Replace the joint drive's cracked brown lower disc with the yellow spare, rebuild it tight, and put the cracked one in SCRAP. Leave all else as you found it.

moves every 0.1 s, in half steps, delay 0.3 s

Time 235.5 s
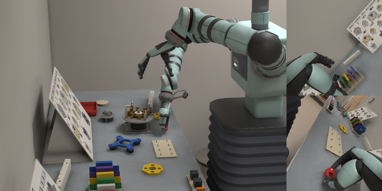C520 R526708727500600500468500405012t513522604i513557605m506537557e552623806 L514612617500600500599500512081t513510603i518411604m503410605e585577563

hold
hold
Rt500503500
R502496500t500501500i500499500
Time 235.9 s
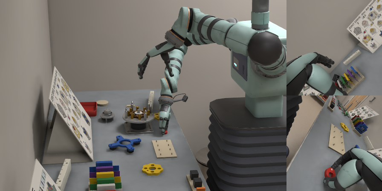C520 R526710727500600500468500405012t512522604i513557605m506537557e552624806 L514612617500600500599500512081t513510603i518411604m503410605e585577563

Rt501500500i500501500
Rt501499500i500502500
Rt500498500i500502500
Rt500497500i500502500
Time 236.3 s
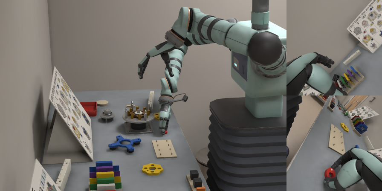C520 R526710727500600500468500405013t512521604i512557605m506537557e552624806 L514612617500600500599500512081t513510603i518411604m503410605e585577563

Rt500494500i500505500m500500501
Ri500505500m500500503
Rt500496500i500504500m500500504
Rm500500504
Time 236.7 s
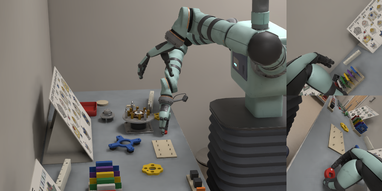C520 R526710727500600500468500405020t512517604i512562605m506537557e552624806 L514612617500600500599500512081t513510603i518411604m503410605e585577563

Ri500501500
hold
hold
hold
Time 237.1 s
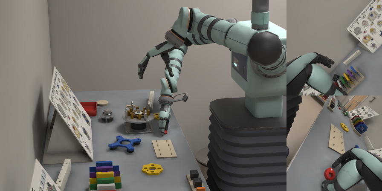C520 R526710727500600500468500405024t512514604i512565605m506537562e552624806 L514612617500600500599500512081t513510603i518411604m503410605e585577563

R502496500
R502488500
R502480500
R502472500
R502466500
R502470500
R502478500
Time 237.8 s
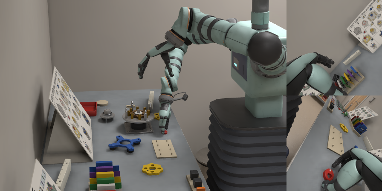C520 R526707727500600500468500405024t512514604i512565605m506537562e552622806 L514612617500600500599500512081t513510603i518411604m503410605e585577563

hold
hold
hold
R500484502t500494500i500505500
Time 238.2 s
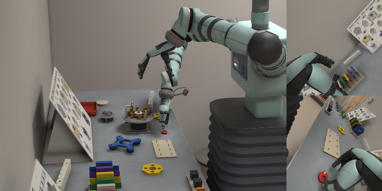C520 R526702727500600500468500405024t512514604i512565605m506537562e552619807 L514612617500600500599500512081t513510603i518411604m503410605e585577563

R494468504t500489500i500511500
R482452508t500484500i500516500
R470438515t500482499i500517499
R460424519i501512499
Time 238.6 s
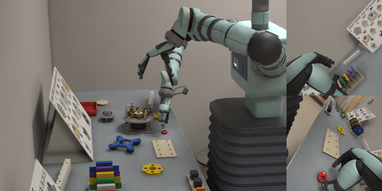C520 R526700727500600500468500405028t512511604i512567605m506537562e552616808 L514612617500600500599500512081t513510603i518411604m503410605e585577563

R453420523
R437434532
R425454538
R427474536
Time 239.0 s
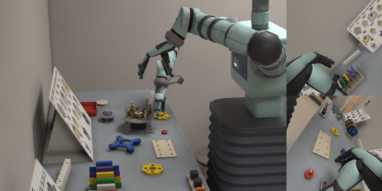C520 R518686731500600500468500405056t512493604i513587604m506537562e552601809 L514612617500600500599500512081t513510603i518411604m503410605e585577563

R437490530
R458504521
R478510513
hold
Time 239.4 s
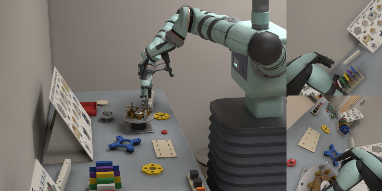C520 R503678738500600500468500405058t512491603i513588604m506537562e551600808 L514612617500600500599500512081t513510603i518411604m503410605e585577563

hold
hold
R502498500
R500500500
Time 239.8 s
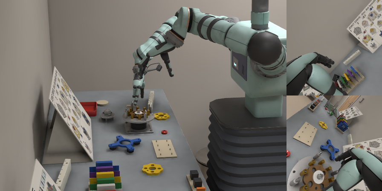C520 R498679741500600500468500405058t512491603i513588604m506537562e551602807 L514612617500600500599500512081t513510603i518411604m503410605e585577563

R500510500
R502522498
R502538500
R502548500
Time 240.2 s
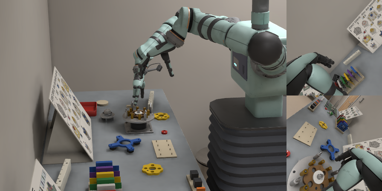C520 R498680741500600500468500405058t512491603i513588604m506537562e550603807 L514612617500600500599500512081t513510603i518411604m503410605e585577563

R502544500
R502534500
R502524500
R504516500
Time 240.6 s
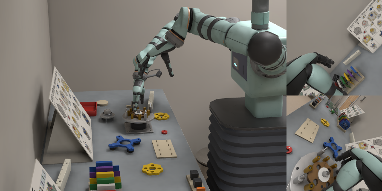C520 R498689741500600500468500405058t512491603i513588604m506537562e548609806 L514612617500600500599500512081t513510603i518411604m503410605e585577563

R502506500
R502500500
hold
hold
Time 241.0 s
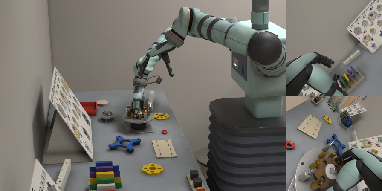C520 R498695741500600500468500405058t512491603i513588604m506537562e548612805 L514612617500600500599500512081t513510603i518411604m503410605e585577563

Rt500506501i499497501
Rt500509501i499495501
hold
Rt500506500i500495500
Rt500503501i500498501
Rt500507501i500494502m500500499
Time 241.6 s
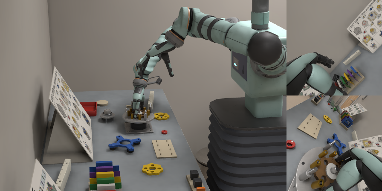C520 R498695741500600500468500405050t512497604i512584605m506537562e548612805 L514612617500600500599500512081t513510603i518411604m503410605e585577563

Rt501509501i501492502m500500497
hold
Rm500500497
Rt500508501m500500497
